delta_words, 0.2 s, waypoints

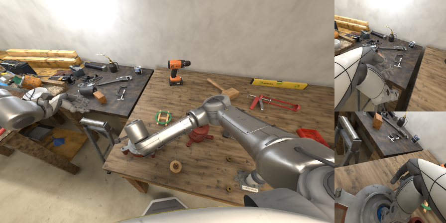R -168 617 354, 0 100 0, -31 0 95, 41, tips 13 12 130, 16 90 131, 7 47 80, -11 44 71. L -388 424 398, 54 77 35, 54 0 -84, 34, tips 14 -26 134, 26 -76 135, 7 -76 136, -11 -43 71. Base. Camera 690, 0 76 66, 100 0 0

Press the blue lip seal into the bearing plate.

R down 12 near 1 tipaway 0 open 1t500500500i500500501m500500499r500500500 L right 0 close 1t500500500i500500500m500500500r500500499 B500500500
